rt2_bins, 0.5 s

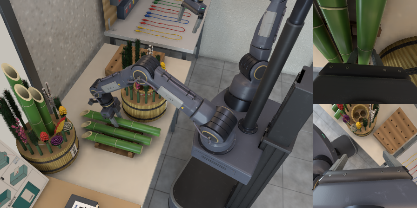R 429 -205 422, 13 28 -95, 91 -41 0, 110. L 537 233 50, -33 -9 -94, 27 -96 0, 41. Base. Camera -61 873 1142, 34 -58 -74, -84 -54 3

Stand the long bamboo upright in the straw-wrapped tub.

0 128 128 128 128 128 128 0 120 134 173 131 116 128 185 128 128 128
